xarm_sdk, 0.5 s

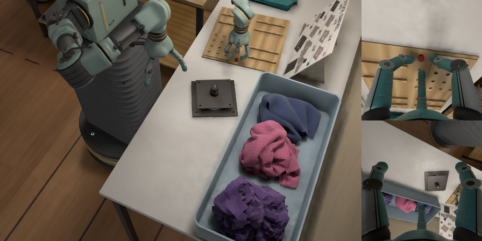R 443 -181 1117, 0 0 -100, 0 100 0, 142, tips 0 -82 147, 71 41 147, -71 41 147. L 537 262 830, 0 0 -100, -62 -78 0, 36, tips 0 26 146, 22 -14 146, -23 -13 146. Base. Camera 987 -871 2110, -31 46 -83, 84 54 -2
right.set_servo_cartesian([443.5, -181.4, 1116.8, 180.0, -0.1, 180.0])
right.set_gripper_position(850)
right.move_thumb(0.0, -81.8, 146.7)
right.move_index(70.7, 40.8, 146.7)
right.move_middle(-70.7, 40.8, 146.7)
left.set_servo_cartesian([537.1, 261.6, 829.9, 179.8, 0.1, -38.3])
left.set_gripper_position(217)
left.move_thumb(0.0, 26.4, 146.5)
left.move_index(22.2, -13.7, 145.9)
left.move_middle(-22.7, -12.8, 146.2)
base.move(0.0, 0.0, 0.0)

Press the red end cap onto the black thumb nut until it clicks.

right.set_servo_cartesian([443.4, -181.5, 1116.8, 180.0, -0.1, 180.0])
left.set_servo_cartesian([537.3, 261.3, 820.3, 179.8, -0.1, -38.3])
left.set_gripper_position(218)
left.move_thumb(0.0, 26.3, 146.4)
left.move_index(22.3, -13.7, 145.9)
left.move_middle(-22.7, -12.5, 146.1)
base.move(0.0, -0.1, 0.0)
